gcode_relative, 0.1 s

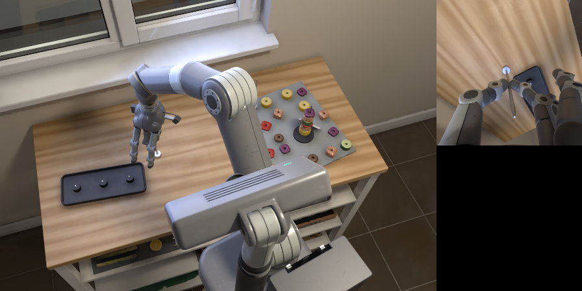R 619 100 997, -5 6 -100, -66 75 8, 0, tips 0 -13 175, 30 95 176, 0 10 178, -30 95 176. Base. Camera -228 314 2266, 48 -26 -84, -48 -88 0

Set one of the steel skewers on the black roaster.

G91 G1 X-3.5 Y27.9 Z-0.1 A0.1 B-0.2 C6.0 S0.0
